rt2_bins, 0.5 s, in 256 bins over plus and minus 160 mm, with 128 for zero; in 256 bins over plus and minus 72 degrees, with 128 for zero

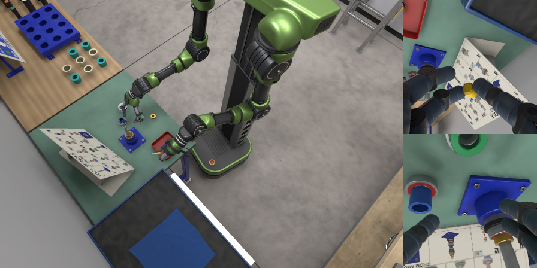R 564 -181 929, 43 38 -82, -52 85 12, 66, tips 0 -42 146, 12 40 147, -12 42 147. L 524 182 1131, 51 -27 -82, 75 61 26, 12, tips 0 12 146, 12 -24 147, -12 -11 147. Base. Camera 592 595 2257, -23 -33 -92, -86 51 3

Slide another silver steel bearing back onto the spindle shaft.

0 152 93 106 128 128 128 124 128 128 128 128 128 128 128 128 128 128 128 128 128 128 128 255 128 128 128 128 128 128 128 128 128 128 128 128
